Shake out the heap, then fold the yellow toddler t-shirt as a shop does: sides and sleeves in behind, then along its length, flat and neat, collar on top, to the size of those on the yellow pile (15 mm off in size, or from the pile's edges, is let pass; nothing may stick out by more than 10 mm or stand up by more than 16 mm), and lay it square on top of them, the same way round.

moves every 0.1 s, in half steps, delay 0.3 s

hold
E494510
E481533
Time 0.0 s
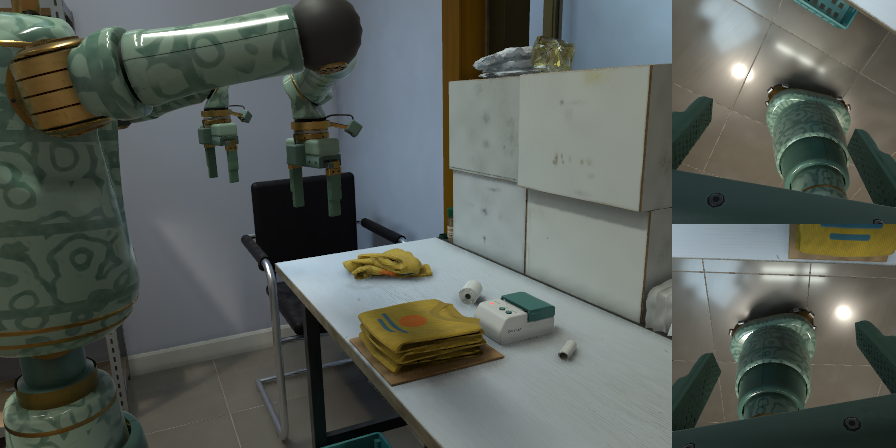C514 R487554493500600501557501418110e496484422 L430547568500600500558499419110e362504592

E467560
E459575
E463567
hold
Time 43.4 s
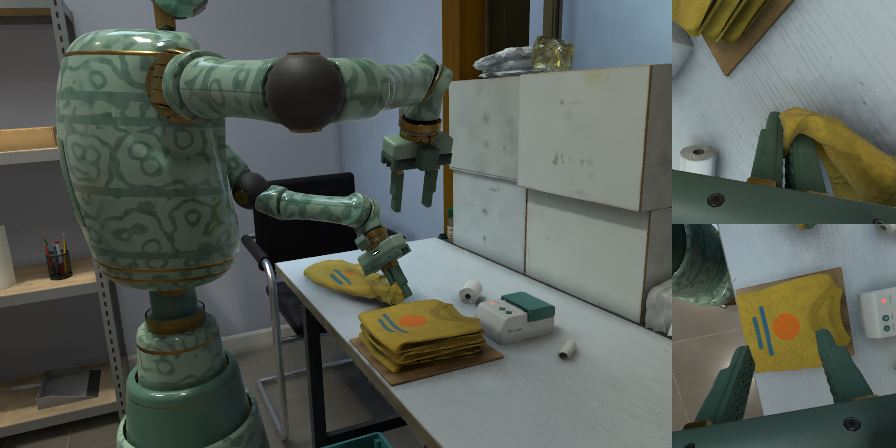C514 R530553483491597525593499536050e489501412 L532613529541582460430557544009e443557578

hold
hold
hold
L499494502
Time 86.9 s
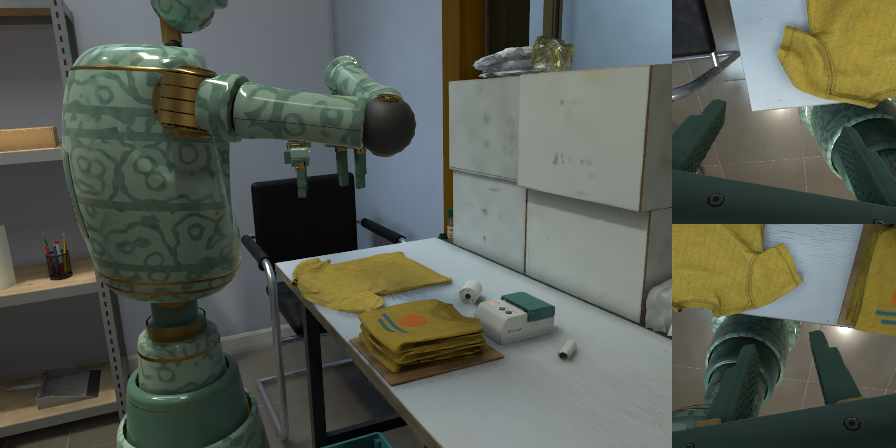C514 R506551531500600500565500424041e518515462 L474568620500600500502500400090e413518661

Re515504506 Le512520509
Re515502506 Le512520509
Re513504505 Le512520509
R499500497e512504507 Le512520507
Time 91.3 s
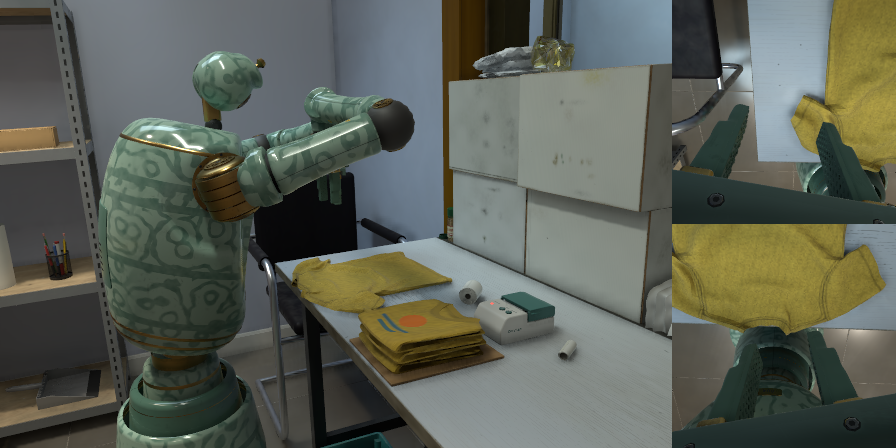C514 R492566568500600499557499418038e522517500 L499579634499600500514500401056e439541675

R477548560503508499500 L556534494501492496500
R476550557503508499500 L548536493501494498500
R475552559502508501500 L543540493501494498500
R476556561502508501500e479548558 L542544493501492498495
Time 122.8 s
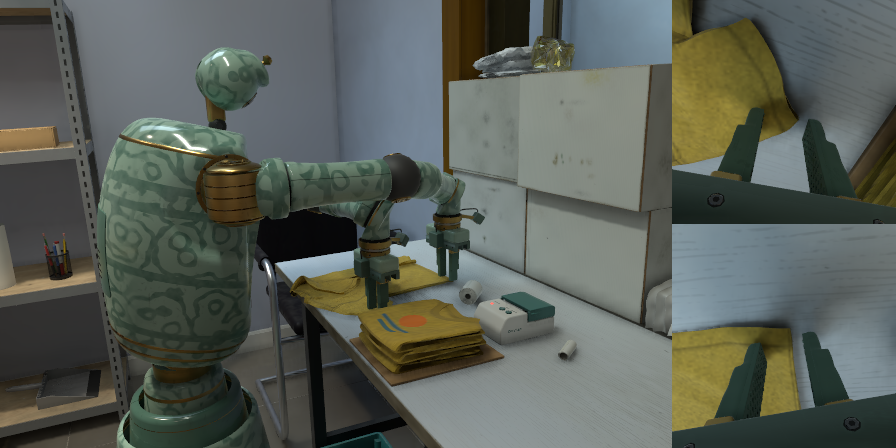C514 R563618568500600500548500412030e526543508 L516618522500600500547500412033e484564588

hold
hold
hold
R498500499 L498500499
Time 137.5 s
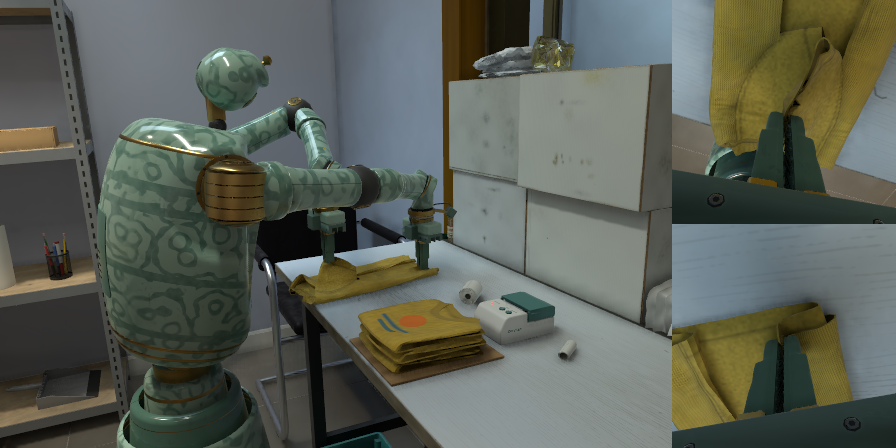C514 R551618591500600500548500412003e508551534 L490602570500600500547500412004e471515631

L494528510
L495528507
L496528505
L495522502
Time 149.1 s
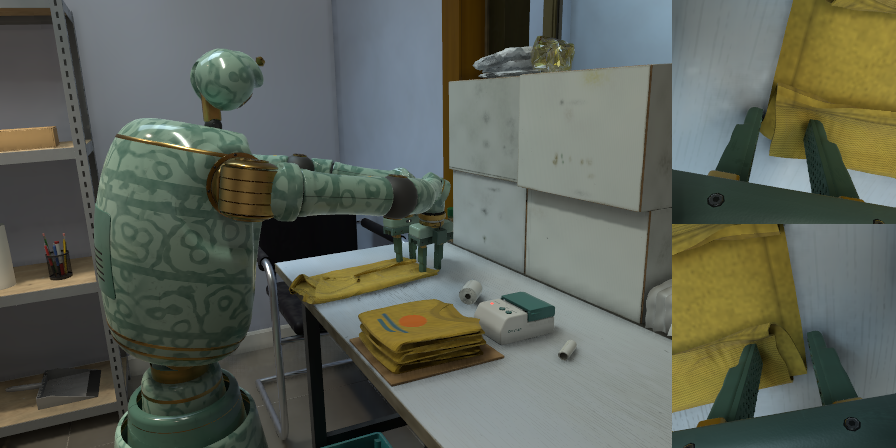C514 R555620589497600506588500548038e526555521 L544619615504600494413500451035e470552622

L500506500
R498504499 L498506499
R497506498 L497504498
R495506497500500500495 L495506497500500500495
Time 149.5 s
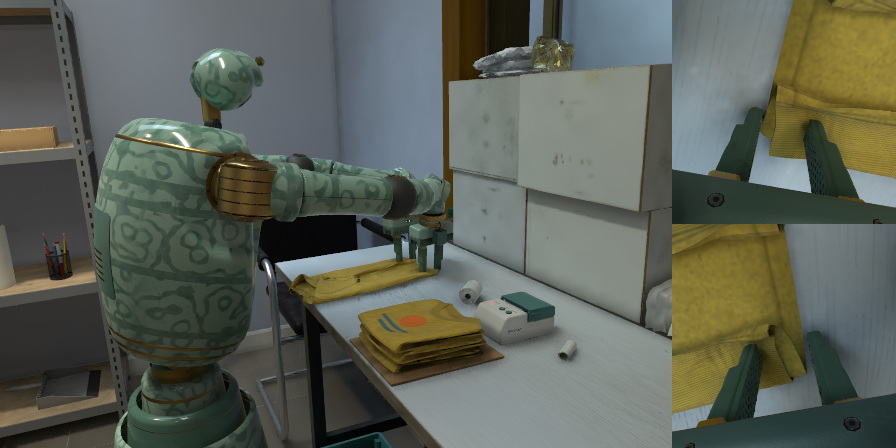C514 R555620589497600506588500548038e526555521 L544619615504600494413500451035e470552622

R493504496 L495506497
R495504497500500500494 L495504497500500500494
R495506497 L495504497
R495506497501500498492 L495506497501500498495
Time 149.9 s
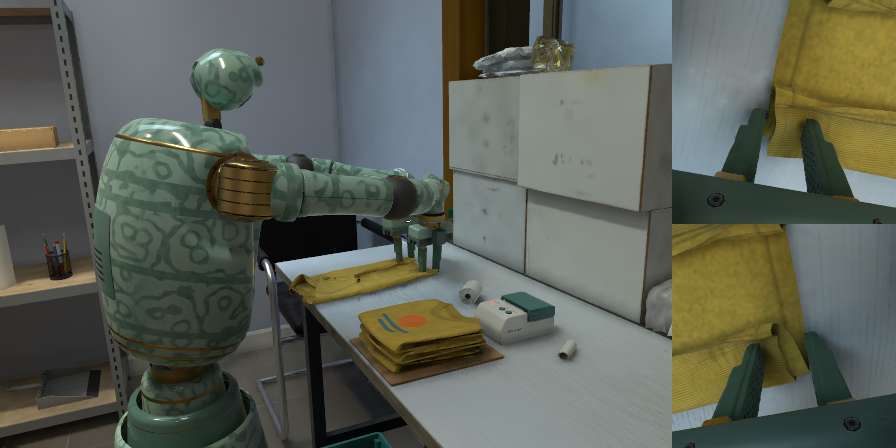C514 R554620589496600506588500548032e526555521 L543619615504600494413500451030e470552623

R493504496 L495506497
R495506497502500501495 L495506497500500500495
R495506497 L494504499
R493506496500500500495 L494506499500500500495
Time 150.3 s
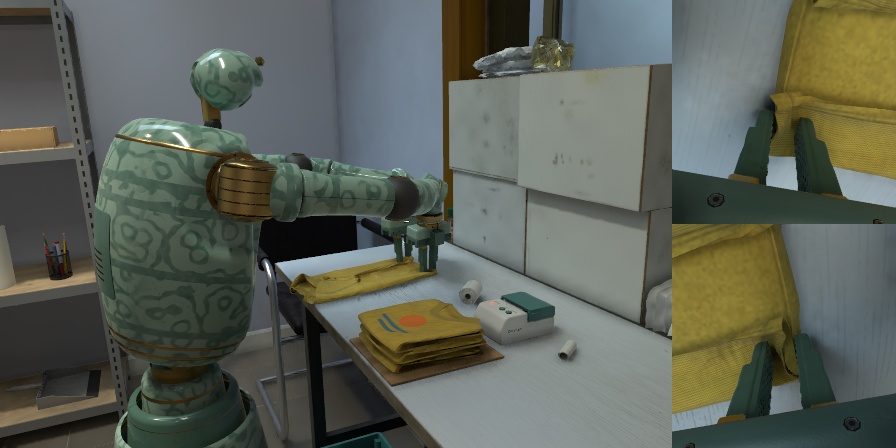C514 R553620588497600506588500548019e527555519 L542619614504600494412501452019e469552625

R493506496 L495506497
R492504498500500500496 L495506497500500500495
R493506496 L493506496
R495506497
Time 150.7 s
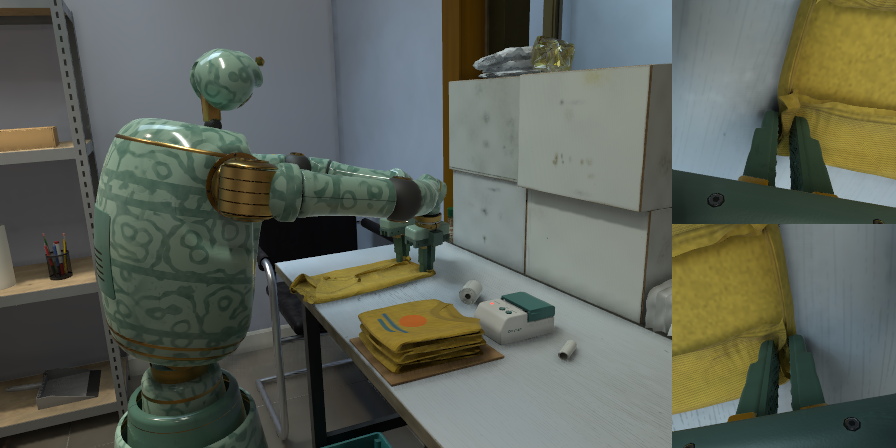C514 R552620588497600506588500548010e528555517 L541619614504600494413501452011e468552627

L496506500
hold
hold
hold
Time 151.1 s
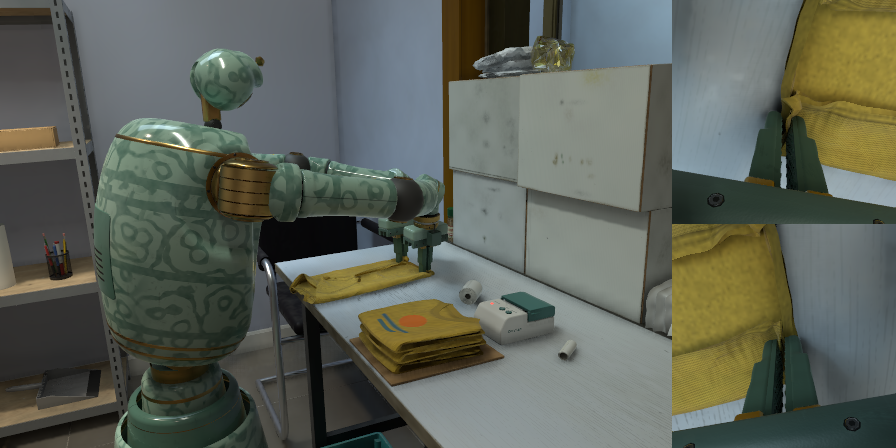C514 R551620587497600507588499548004e529555516 L540619613504600494413501452006e468552628

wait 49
R497496498 L497496498
R495486497 L494486499
R493468496499498502500 L492468498
R490452494 L490450494499500502500
R486446492 L486446492
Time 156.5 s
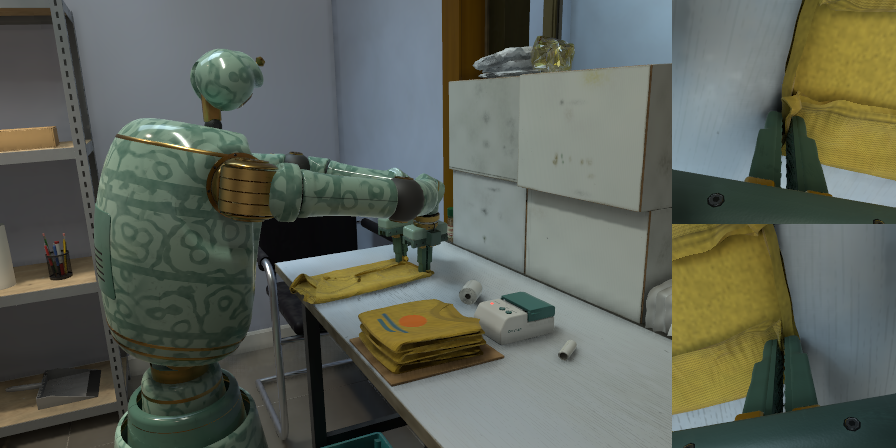C514 R551620587497600506588500548004e529555516 L540618613504600494412501452006e467551628

R484448491 L484448491
R481452489497500501495 L478450490
R477456487 L476452486
R470458483500500500500 L469452482
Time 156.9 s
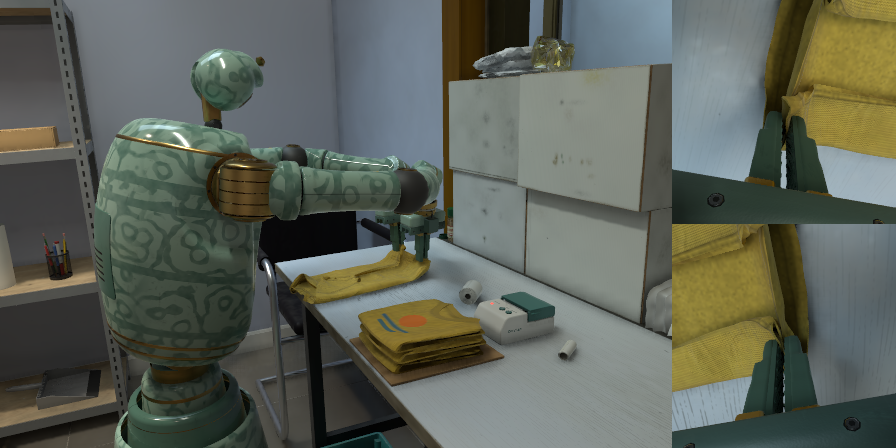C514 R549610586496600506587500548004e531551513 L538609612503600494412500452006e466546632

R465458481 L463454480
R460460478 L460458478
R456464476 L455462477e478464522
R453468474 L448466474500500500500
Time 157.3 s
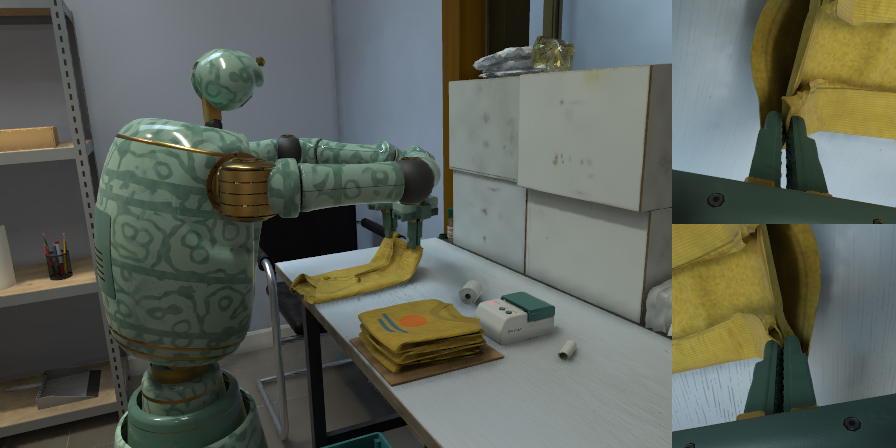C514 R544601583497600506588500548003e533545509 L532598609503600494412500452006e463540637

R448472471500500500500 L442468468501500498500
R441474467501500498500 L437472465501500498500
R437476465 L434474463501500498500
R439482466500500500500 L435482464501500498500
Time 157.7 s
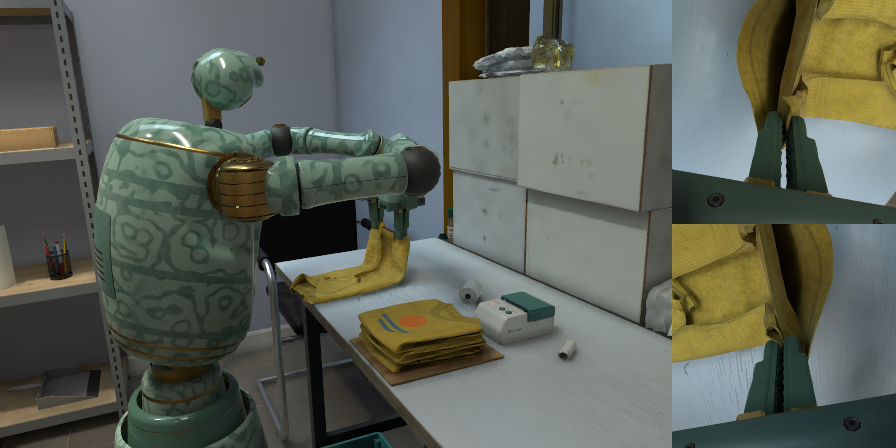C514 R535593578497600506588499548003e535539503 L522590603504600494413501452006e458532642

R442490468501500498500 L439488466
R446496470 L441494470500500500500
R448500471 L444500469501500498500
R450504475500500500500 L448504471
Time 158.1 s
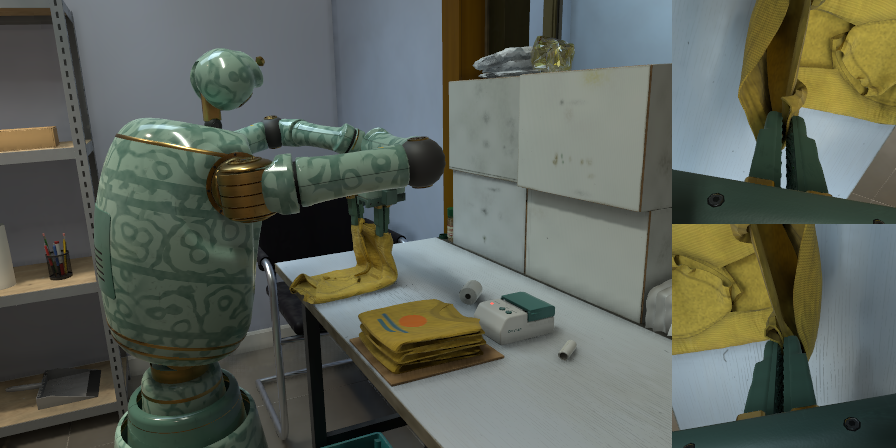C514 R522589571499600507588497548003e536534496 L509586596506600495413503452006e452526647

R455506475 L453506474
R465506481 L463506480500500500500
R477504487500500500500 L474504485
R488502493 L488502493
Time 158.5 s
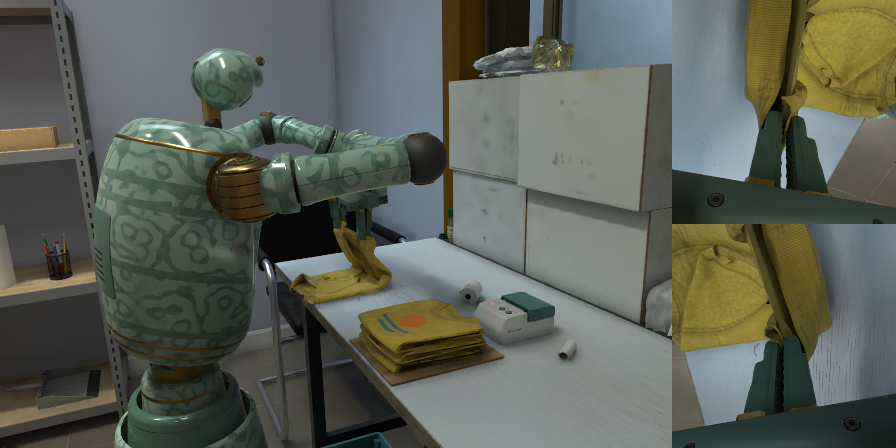C514 R511589565500600508588496548003e536532492 L497586589508600496413505452006e449523649

hold
hold
hold
hold
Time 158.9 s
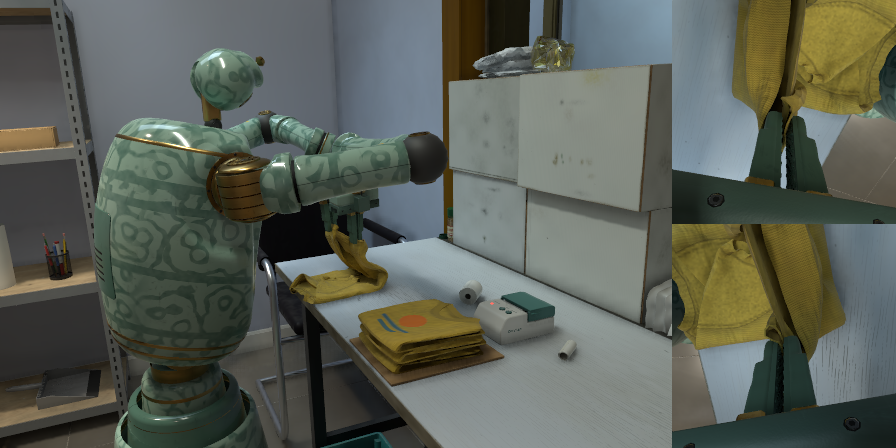C514 R507590563500600508588496548003e536532492 L493587587508600496413505452006e448523649

R490502497501500498500 L490502494
R480506491 L479506488501500498500
R469510482502500497500 L467512482502500497500
R462514479502500497500 L458516477502500497500
R460518478502500497500 L455518475502500497500
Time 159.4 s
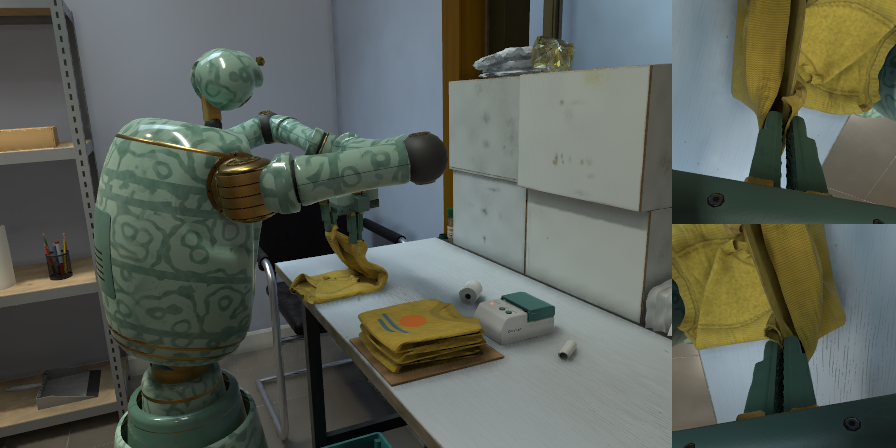C514 R507590563501600508588495548003e536532492 L492587587507600496413505452006e448523649

R463520480502500497500 L458520477502500497500
R469520482 L465522481502500497500
R472522484501500498500 L470522483
R474522485501500498500 L474524485501500498500
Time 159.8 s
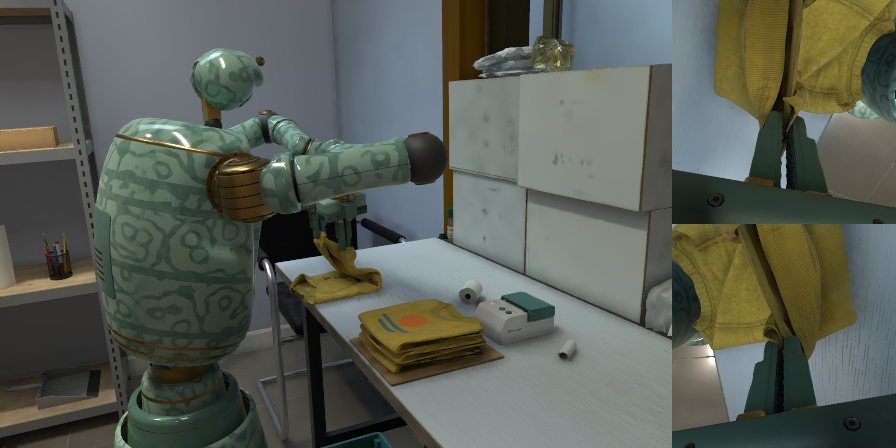C514 R499593559504599510587492548003e536532492 L484591582510599498413508452006e449522648

R477524487501500498500 L476526486
R481524489502500497500 L479526488501500498490
R484526491 L483528490502500497500
R488526493 L488528493
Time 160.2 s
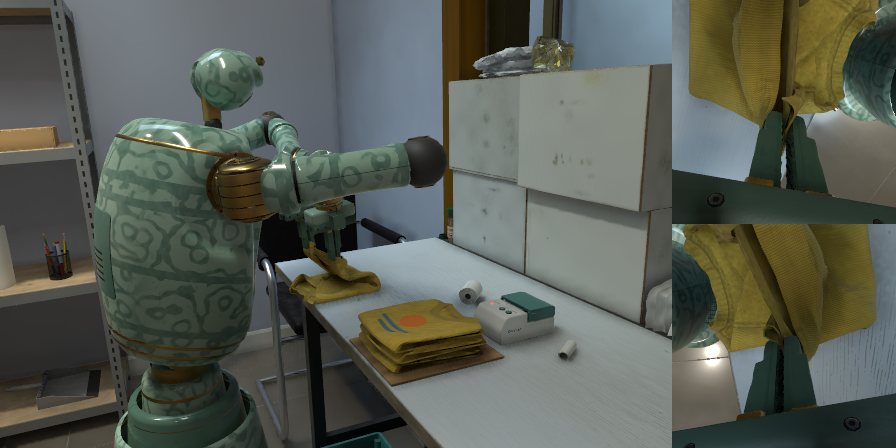C514 R493598555505599511587490548003e536534494 L478596578512599499413510452006e451524647

R490528494501500498500 L490530494501500498500
R491528495 L491530495
R493528496501500498500 L491528495501500498500
R495522497501500498500 L493524496
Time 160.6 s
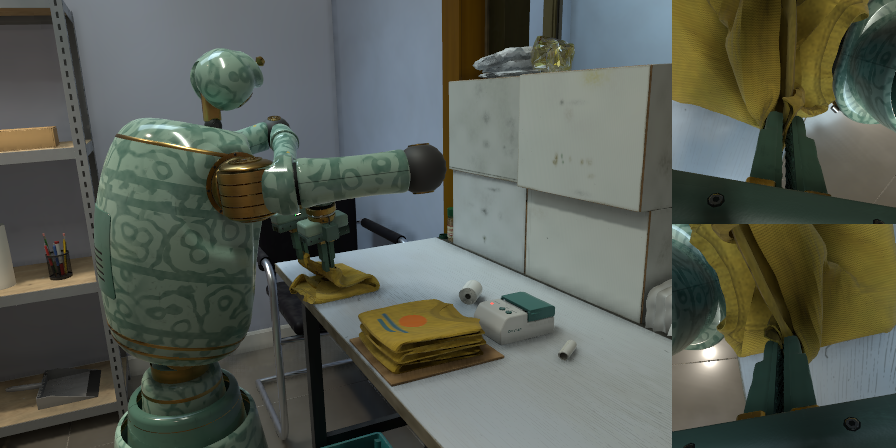C514 R490604554507599512587488548003e536538495 L474602576514599500413512452005e454527645

R497516498 L497516498499500497500
L498508499
L498502499
hold
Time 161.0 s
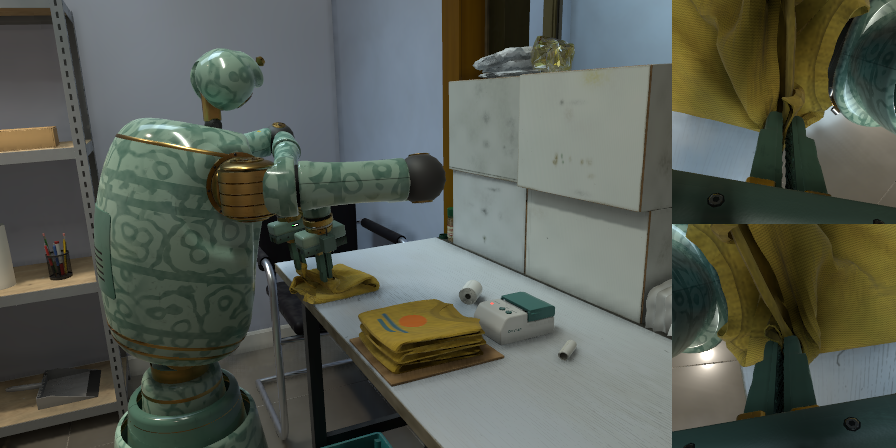C514 R488610553508599513587487548003e536542497 L473609576515599501413513452005e456532644

R498500499
hold
R500500500 L502498501
R503498502 L503498502 B498500500
R507498504 L505498503 B496500500
R507498504501500498500 L507498504 B495500500
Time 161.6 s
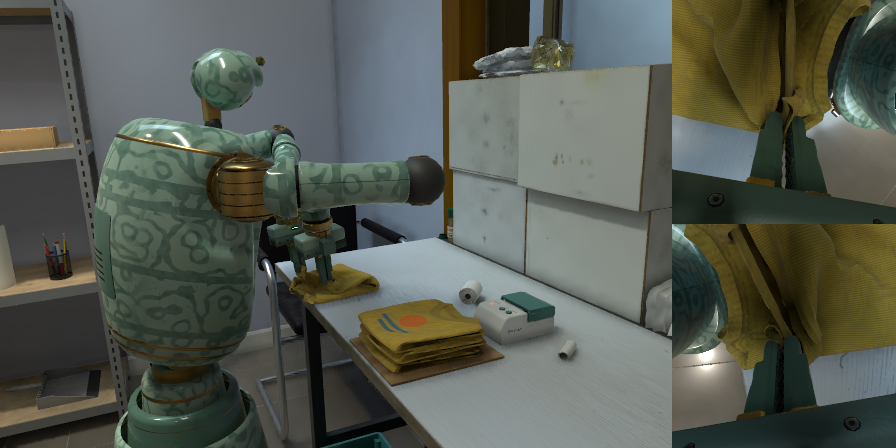C514 R488611553509599513587486548003e536543497 L472610575516599500413514452005e456533644

R509498505 L510500506 B494500500
R514500508 L514500508 B492500500
R516500509 L514500508 B491500500
R516498509 L516498509 B490500500
